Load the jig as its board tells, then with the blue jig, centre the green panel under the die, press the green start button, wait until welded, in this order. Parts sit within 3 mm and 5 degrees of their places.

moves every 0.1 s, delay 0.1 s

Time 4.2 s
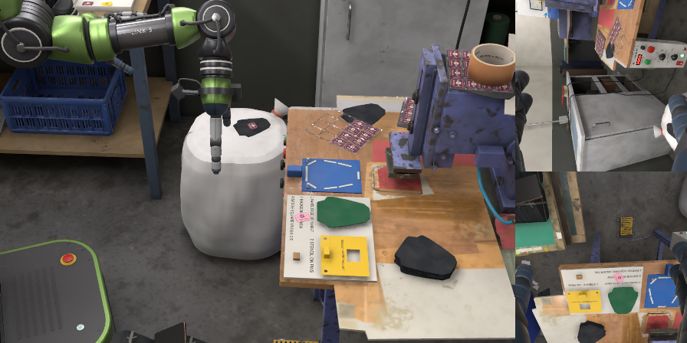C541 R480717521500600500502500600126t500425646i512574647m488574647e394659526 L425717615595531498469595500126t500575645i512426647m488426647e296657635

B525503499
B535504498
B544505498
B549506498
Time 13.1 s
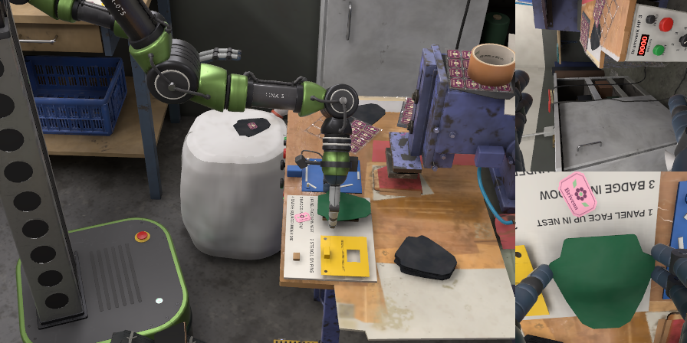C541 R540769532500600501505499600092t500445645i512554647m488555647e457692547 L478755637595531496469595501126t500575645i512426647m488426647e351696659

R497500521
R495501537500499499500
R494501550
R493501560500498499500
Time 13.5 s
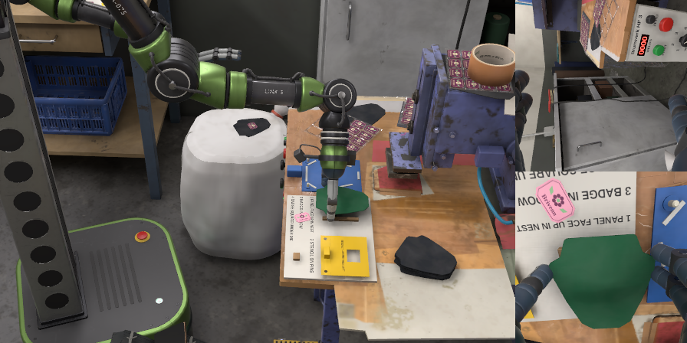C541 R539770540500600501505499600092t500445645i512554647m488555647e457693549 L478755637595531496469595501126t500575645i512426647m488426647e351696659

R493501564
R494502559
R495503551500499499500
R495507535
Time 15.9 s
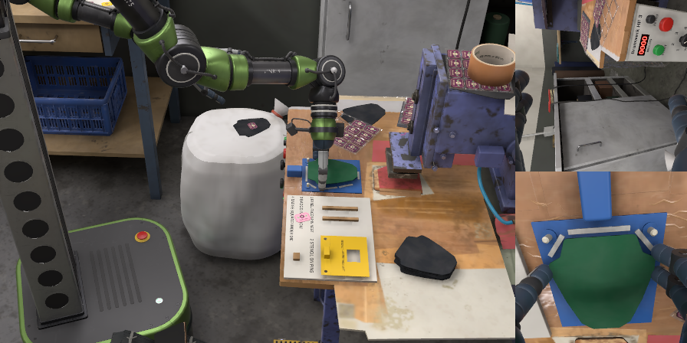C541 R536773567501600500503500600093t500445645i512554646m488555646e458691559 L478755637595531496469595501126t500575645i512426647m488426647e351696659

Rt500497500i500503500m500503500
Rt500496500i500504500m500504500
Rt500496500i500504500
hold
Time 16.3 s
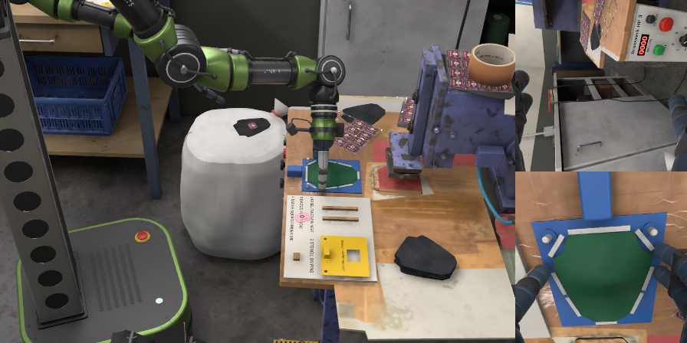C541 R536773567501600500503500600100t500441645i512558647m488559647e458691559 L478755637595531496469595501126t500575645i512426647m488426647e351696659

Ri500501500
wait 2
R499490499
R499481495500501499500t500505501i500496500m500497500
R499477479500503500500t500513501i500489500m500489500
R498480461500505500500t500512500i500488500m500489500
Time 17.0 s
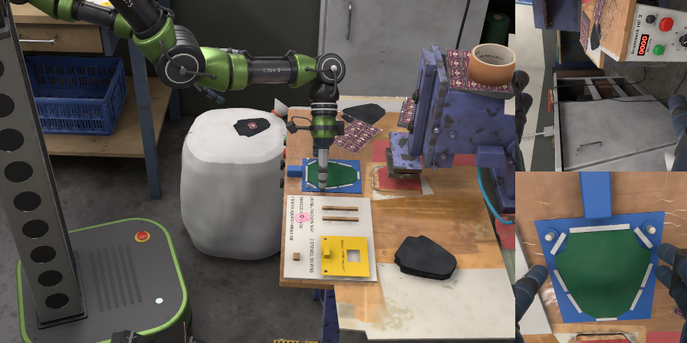C541 R536771566501600500504500600102t500440645i512559647m488559647e457691559 L478755637595531496469595501126t500575645i512426647m488426647e351696659

R499487444500508500500t500511499i500488500m500489500
R498494434500509500500t500511492i500488493m500489494
R498497429500510500500t500512488i500488489m500489491
R498498428500510500500t500512486i500488485m500487485
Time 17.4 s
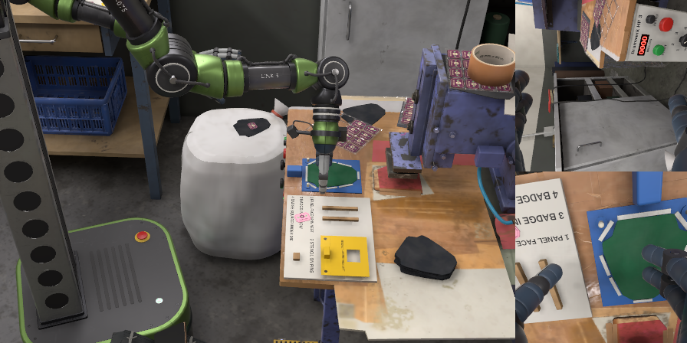C541 R536766551501600500511500599071t500456644i512543645m488545646e454693553 L478755637595531496469595501126t500575645i512426647m488426647e351696659

R498499428500510500500t500511491i500489490m500488489
R498499428499510501500t500510495i500490495m500489493
R498499429499510501500t500500499i500501500m500501501
R498499430499509500500t500505497i500496498m500496498
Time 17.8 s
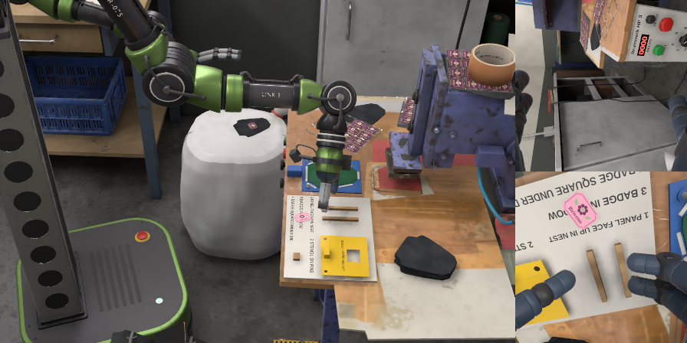C541 R537766528501600501522499598041t500471630i512528631m488529631e455693545 L478755637595531496469595501126t500575645i512426647m488426647e351696659

R498499437499508500500t500502499i500498499m500498499
R497499445499507500500t500505499i500496499m500496498
R498498458499506500500t500504499i500497499m500497499
R498499470t500499500i500500501m500499500
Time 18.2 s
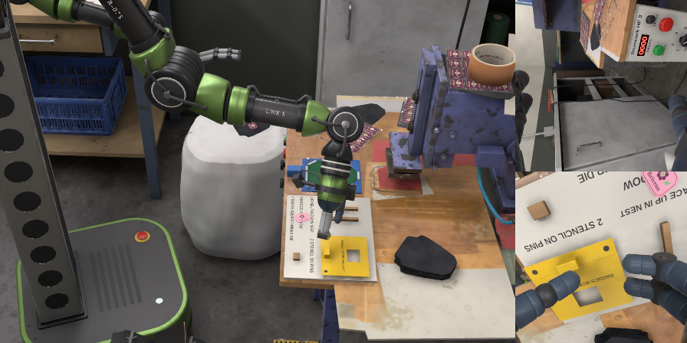C541 R537766507500600500531500595035t500474629i512526630m488526631e459691538 L478755637595531496469595501126t500575645i512426647m488426647e351696659

R499499483500503500500t500499501
Rt500498501
hold
Ri500500499
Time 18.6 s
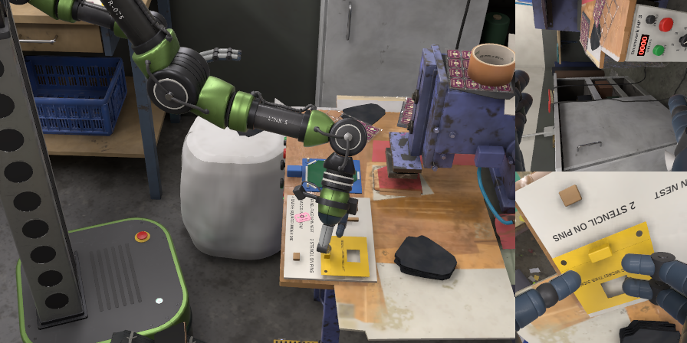C541 R537766499500600500535500594034t500474629i512525631m488525630e461690535 L478755637595531496469595501126t500575645i512426647m488426647e351696659

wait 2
R499505500
R499512500
R499517500
R499518500
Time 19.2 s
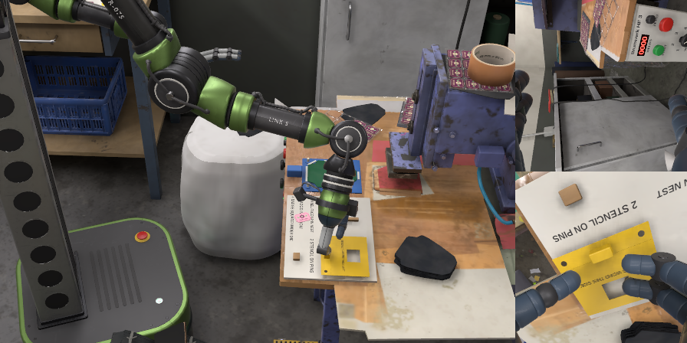C541 R537768499500600500535500594034t500474629i512525630m488525630e462689535 L478755637595531496469595501126t500575645i512426647m488426647e351696659

R499517500
R499514500
R498509501
hold
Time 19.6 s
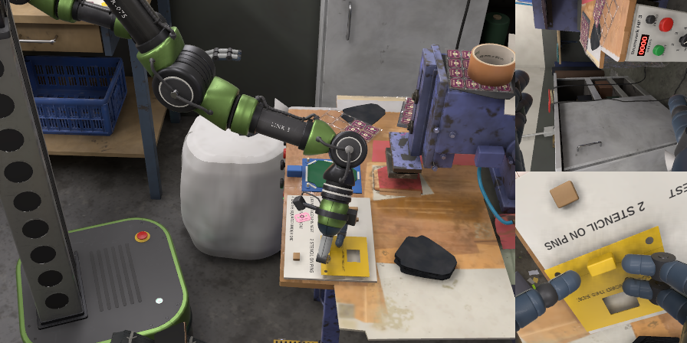C541 R537773499500600500535500594034t500474629i512525630m488525630e464688534 L478755637595531496469595501126t500575645i512426647m488426647e351696659

hold
R499500500t500504500i500496500m500496500
Rt500512500i500488500m500488500
Rt500512500m500488500
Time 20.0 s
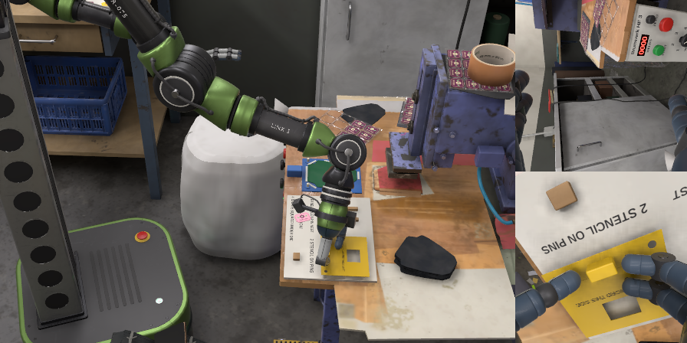C541 R536775499500600500535500594033t500475629i512525630m488525630e464688534 L478755637595531496469595501126t500575645i512426647m488426647e351696659

Rt500503500i500498500m500498500
Rt500500499i500499499m500501499
Rt500501498i500498498m500501499
R499498501t500504498i500496498m500498499
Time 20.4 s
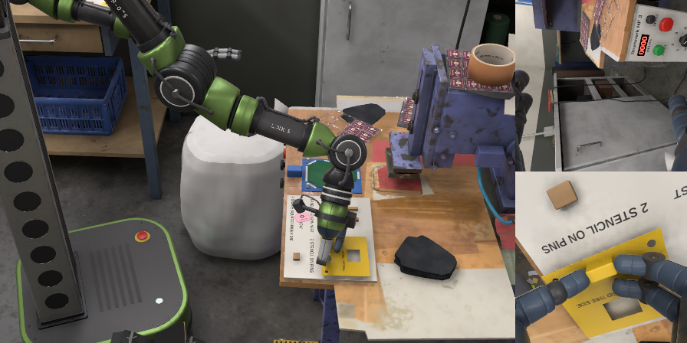C541 R536775499500600500535500594019t500482630i512519631m488517630e464688534 L478755637595531496469595501126t500575645i512426647m488426647e351696659

R499494501i500496499
R499490501
R499488500
R499488500m500499500
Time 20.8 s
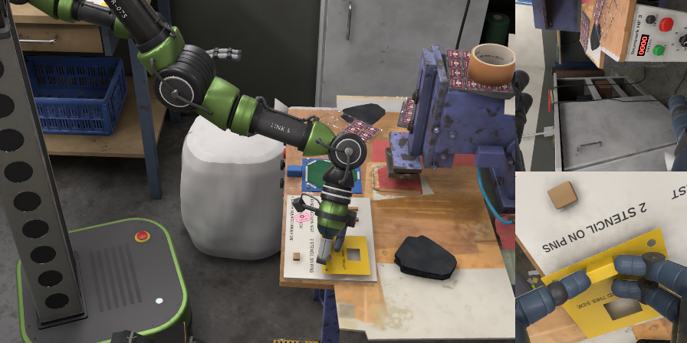C541 R536774499500600500535500594017t500483629i512519631m488515630e464688534 L478755637595531496469595501126t500575645i512426647m488426647e351696659

hold
hold
hold
hold
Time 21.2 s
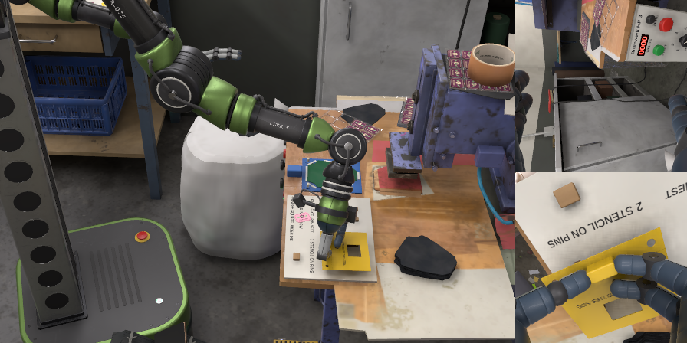C541 R536771499500600500535500594016t500483629i512519631m488515630e462689534 L478755637595531496469595501126t500575645i512426647m488426647e351696659

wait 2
R498498510
R498498521
R496499537
R495499550500500499500
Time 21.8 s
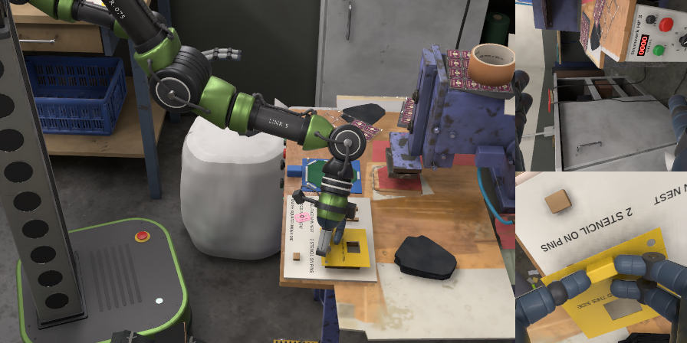C541 R536771502500600500535500594016t500483629i512519631m488515630e462689535 L478755636595531496469595501126t500575645i512426647m488426647e351696659

R494499560501501499500i500495498
R494499565
R494499568
R494500569502501500500
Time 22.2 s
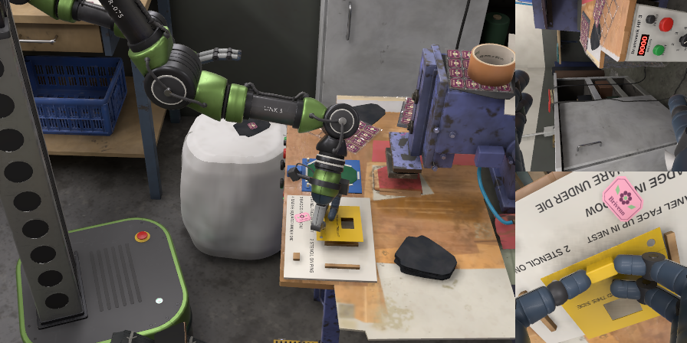C541 R535771521501600501536499593016t500483629i512518631m488515630e457692542 L478755637595531496469595501126t500575645i512426647m488426647e351696659

R493500569
R493499569502501499500
R494499568
R494499566
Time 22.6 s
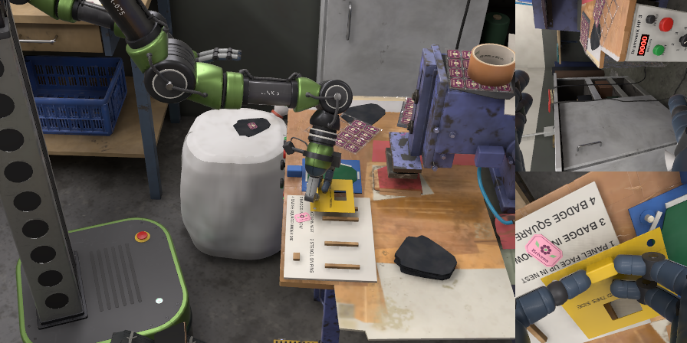C541 R532771544502600502537498593016t500483629i512518631m488515630e455693549 L478755637595531496469595501126t500575645i512426647m488426647e351696659

R494500559
R495501550502501500500
R497505536
R497508522
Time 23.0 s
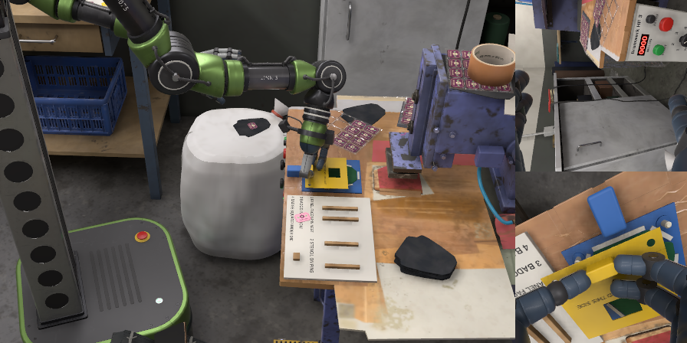C541 R531771563502600503537497593016t500483629i512518631m488515630e455693555 L478755637595531496469595501126t500575645i512426647m488426647e351696659

R498508510
hold
hold
hold
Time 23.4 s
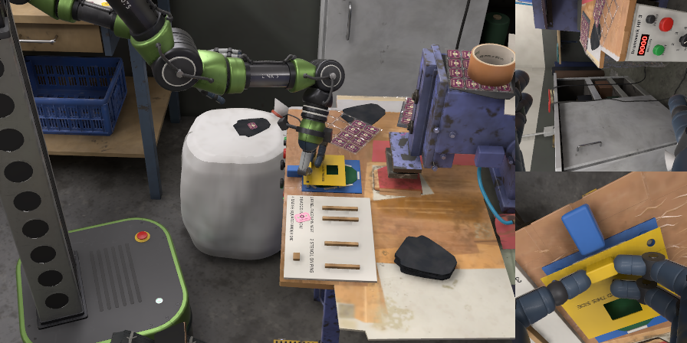C541 R530774566502600503538496592016t500483629i512518631m488515630e456692557 L478755637595531496469595501126t500575645i512426647m488426647e351696659

R499499500
Rt500502500i500495497
R499501500
R499504500
R500507500
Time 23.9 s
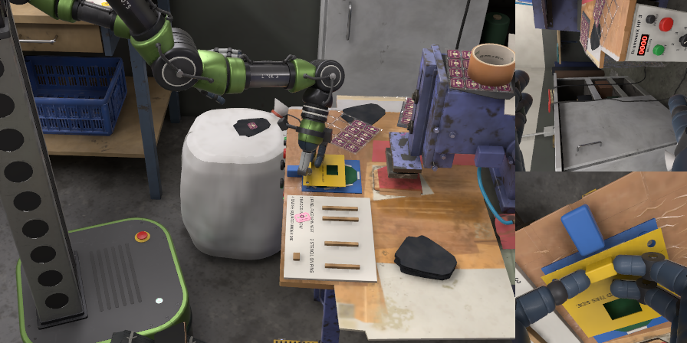C541 R530774567502600504538496592017t500482630i512518630m488515630e456692557 L478755637595531496469595501126t500575645i512426647m488426647e351696659

R500509500
R500508500t500501499i500497499
Rt500500499i500500501
Rt500498500i500501500m500502500
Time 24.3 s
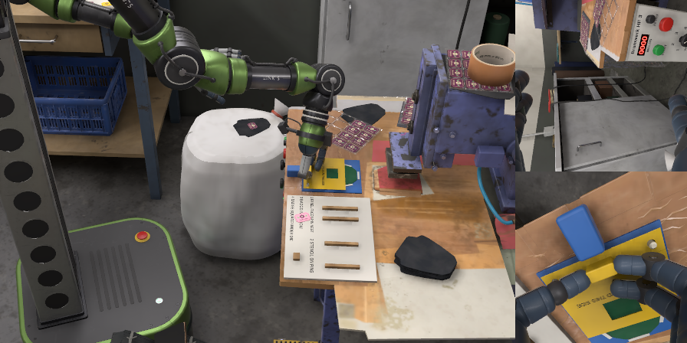C541 R530776567502600504538496592017t500483629i512518631m488515630e458691558 L478755637595531496469595501126t500575645i512426647m488426647e351696659

Rt500497500i500503499m500503500
Rt500496500i500504499m500505500
Rt500496501
Ri500501500
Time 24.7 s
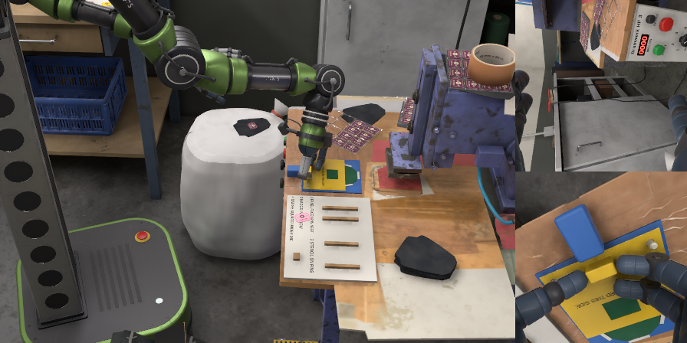C541 R530777567502600504538496592023t500479629i512522630m488518630e458691558 L478755637595531496469595501126t500575645i512426647m488426647e351696659

Rt500497501
Ri500499500
Rt500497501
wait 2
R499490499500501500500
R500481497501505499500t500497501i500501500m500502500
R504479492502520497500t500499500
